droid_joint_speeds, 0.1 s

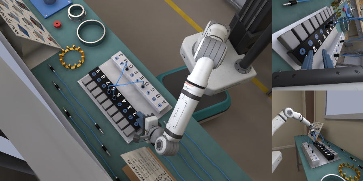R joints -42 42 81 -43 91 65, 561 247 89, 15 -79 -60, -24 -62 75, 25. Torso joints 412. Base. Camera 719 547 1195, -16 -35 -92, -93 37 2

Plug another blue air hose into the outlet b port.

[-0.22, 0.03, -0.06, 0.11, 0.06, -1.55, 0.78, 0.000, 0.000, 0.000, 0.00]
